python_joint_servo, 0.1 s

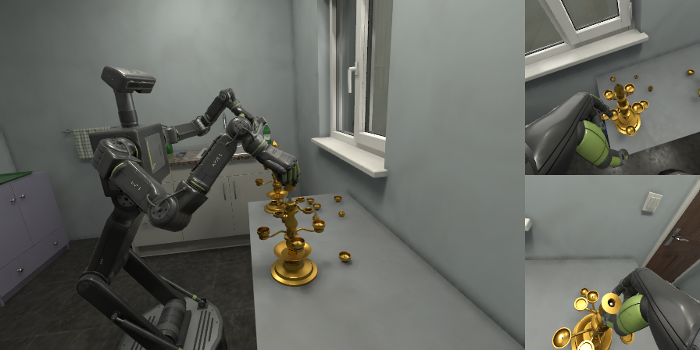R joints 54 38 -19 96 35 -96 56, 598 -310 321, 21 30 -93, 84 -53 1, 10, tips 15 29 124, 15 63 125, 7 45 63, -10 43 56, -22 42 51. L joints 91 62 -57 104 88 -91 57, 476 259 414, -12 -36 -92, -98 -11 17, 41, tips 15 -8 124, 15 -85 126, 6 -44 74, -10 -40 66, -21 -39 59. Torso joints 456. Base. Camera 494 -1057 572, 3 96 -28, 100 -6 -8
right.servo_j([0.949, 0.665, -0.339, 1.683, 0.614, -1.676, 0.984])
right.gripper.move(0.010)
right.move_thumb(0.015, 0.029, 0.124)
right.move_index(0.015, 0.063, 0.125)
right.move_middle(0.007, 0.045, 0.063)
right.move_ring(-0.010, 0.043, 0.056)
right.move_little(-0.022, 0.042, 0.051)
left.servo_j([1.580, 1.082, -0.987, 1.819, 1.543, -1.593, 0.988])
left.gripper.move(0.041)
left.move_thumb(0.015, -0.008, 0.124)
left.move_index(0.015, -0.085, 0.126)
left.move_middle(0.006, -0.044, 0.074)
left.move_ring(-0.010, -0.040, 0.066)
left.move_little(-0.021, -0.039, 0.059)
torso.move(0.456)
base.move(0.000, 0.000, 0.000)

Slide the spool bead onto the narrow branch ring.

right.servo_j([0.899, 0.668, -0.335, 1.695, 0.602, -1.640, 0.990])
right.gripper.move(0.000)
right.move_thumb(0.016, 0.044, 0.120)
right.move_index(0.018, 0.049, 0.120)
left.move_index(0.015, -0.086, 0.126)
left.move_little(-0.021, -0.040, 0.059)
